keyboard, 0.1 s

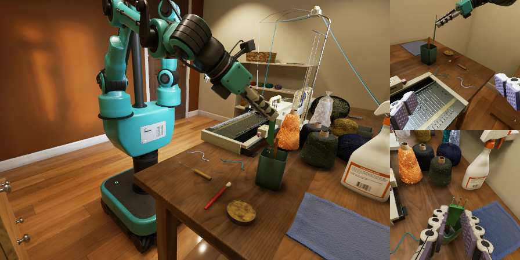R 187 124 465, 77 61 19, 23 0 -97, 23. L 119 125 887, -6 33 -94, -94 -35 -6, 116. Camera 1095, 2 36 93, 100 -4 0

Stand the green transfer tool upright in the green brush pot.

R> f14 x12
